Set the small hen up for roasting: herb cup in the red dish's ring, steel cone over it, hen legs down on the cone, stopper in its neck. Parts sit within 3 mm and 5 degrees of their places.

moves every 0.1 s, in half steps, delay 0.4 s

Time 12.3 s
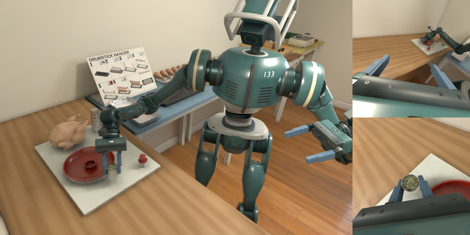C532 R447656399514569429402500480038e468642504 L593608384406533489489500599110e676646430

R422514551500542500500
R436528542500530500500
R452536533501518503500
R473536520
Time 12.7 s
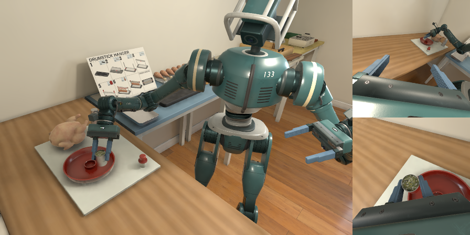C532 R433648408496569427400500506038e468640509 L593608384406533489489500599110e676646430

R489530508
R497520501
hold
hold
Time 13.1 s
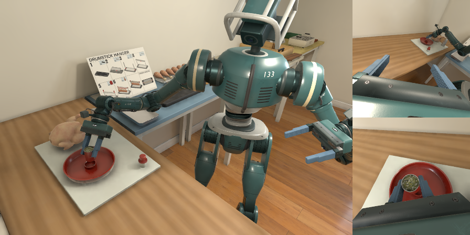C532 R419653417479569430404500528038e472643512 L593608384406533489489500599110e676646430

hold
R501508498501500498500
R499518497
R499522497
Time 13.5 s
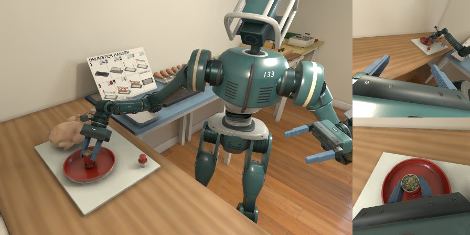C532 R417658418478569431404499529038e474644512 L593608384406533489489500599110e676646430

R500520500
R500518500
R501520498
R501512498
